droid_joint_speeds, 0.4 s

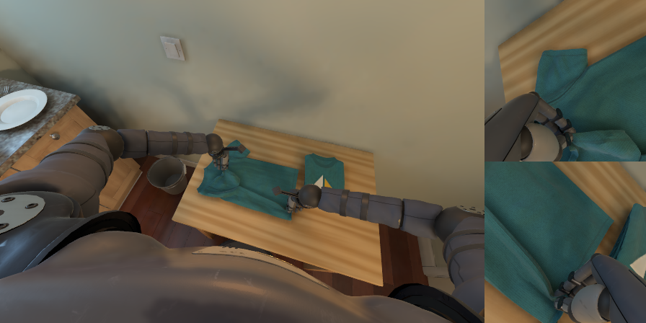R joints 48 38 -103 100 31 -60 85, 351 -135 808, -42 0 -91, 91 0 -42, 0, tips 16 42 125, 22 55 127, 4 48 126, -13 47 122, -28 49 110. L joints 51 37 -94 83 45 -54 71, 471 178 821, -39 -8 -92, -91 -11 40, 0, tips 16 -49 121, 22 -55 126, 5 -46 122, -12 -47 122, -27 -49 109. Torso joints 872. Camera 115 14 1566, 48 11 -87, 22 -98 0

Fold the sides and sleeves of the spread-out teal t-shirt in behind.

[0.00, 0.00, 0.00, 0.00, 0.00, 0.00, 0.00, 1.00, 0.000, 0.000, 0.000, 0.000, 0.000, 0.000, 0.000, 0.000, 0.000, 0.000, 0.000, 0.000, 0.000, 0.000, 0.000, 0.01, -0.08, -0.03, -0.10, 0.02, -0.02, -0.12, 1.00, 0.000, 0.000, 0.000, 0.000, 0.000, 0.000, 0.000, 0.000, 0.000, 0.000, 0.000, 0.000, 0.000, 0.000, 0.000, 0.000]
